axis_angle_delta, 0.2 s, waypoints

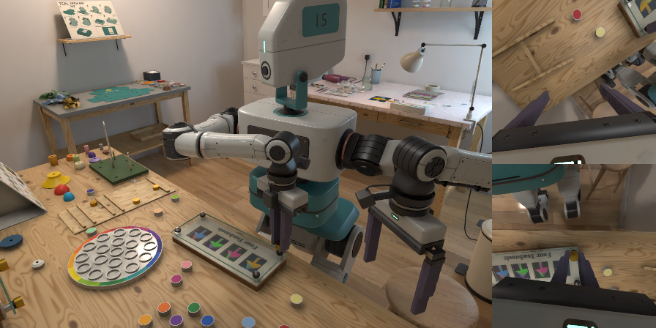R 315 121 70, 1 0 -100, 28 96 0, 22. L 346 394 126, -1 -1 -100, -58 -82 2, 128. Base. Camera 907 479 617, -71 -55 -43, -60 80 -3

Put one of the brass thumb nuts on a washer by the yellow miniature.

right position: 0.1 0.0 -0.4; gripper: 1.2
left position: 0.0 0.0 0.0
base: 0.0 0.0 0.0
